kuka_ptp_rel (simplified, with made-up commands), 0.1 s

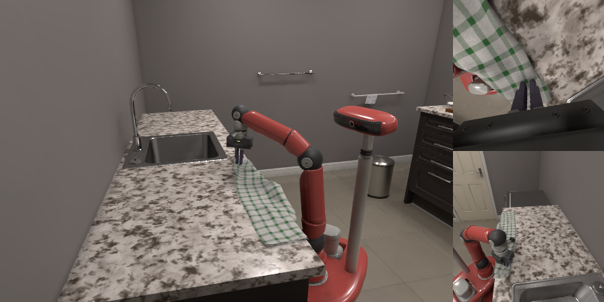R joints 94 -1 8 70 1 109 -102, 93 -346 934, 1 -4 -100, 29 -96 4, 7. Torso joints 182. Camera 1134 317 1415, -77 -54 -33, -57 82 -3

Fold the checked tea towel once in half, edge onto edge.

GRIP(8.7)
